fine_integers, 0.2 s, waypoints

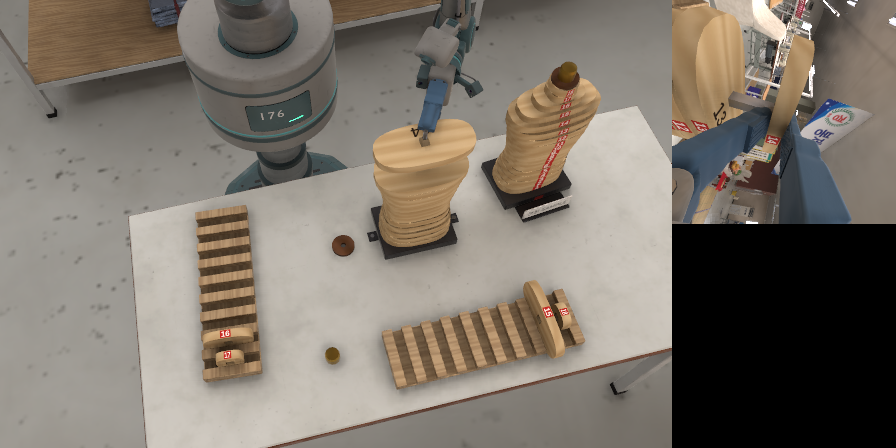R 407 245 335, 83 -56 0, 0 1 100, 17. Base. Camera 1059 -86 1283, -47 10 -88, 29 96 -5
40652,24464,33462,14241,7709,7579,1731,0,0,0

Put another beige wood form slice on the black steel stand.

40672,24481,31421,14240,7715,7567,0,13,-21,-1
